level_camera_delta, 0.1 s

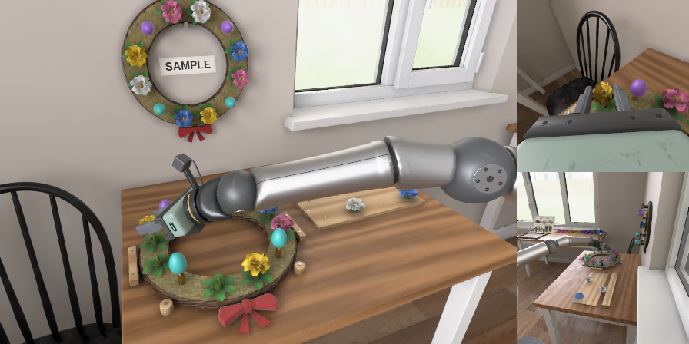R -219 378 528, -83 47 28, 32 -1 95, 38. Base. Camera 454, 0 45 89, 100 0 0

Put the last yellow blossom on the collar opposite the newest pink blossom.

R501502500500500500499 B500500500
